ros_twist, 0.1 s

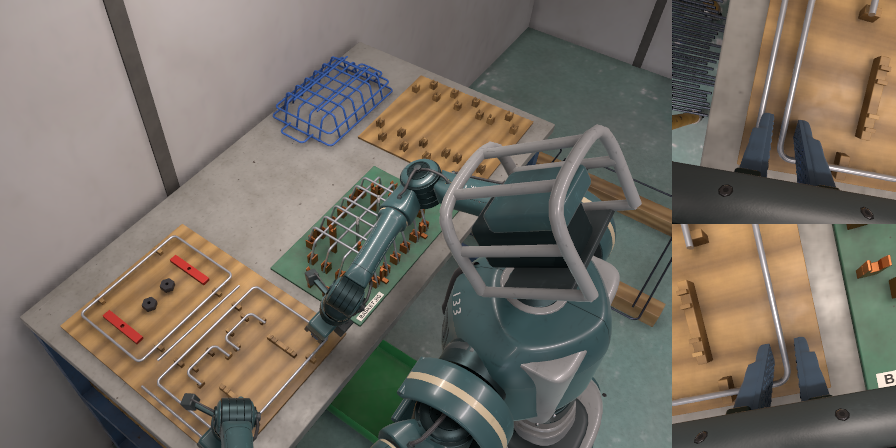R 419 45 27, 35 -2 -94, -6 -100 0, 21. L 438 351 28, 35 -2 -94, -6 -100 0, 21. Base. Camera -68 628 1290, 38 -52 -77, -82 -57 -3

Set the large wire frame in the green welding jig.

right_twist: {linear: {x: -0.003, y: 0.000, z: -0.004}, angular: {x: 0.00, y: 0.00, z: 0.00}}
right_gripper: {position: 0.021}
left_twist: {linear: {x: 0.000, y: 0.000, z: 0.000}, angular: {x: 0.00, y: 0.00, z: 0.00}}
left_gripper: {position: 0.021}
cmd_vel: {linear: {x: 0.000, y: 0.000}, angular: {z: 0.00}}
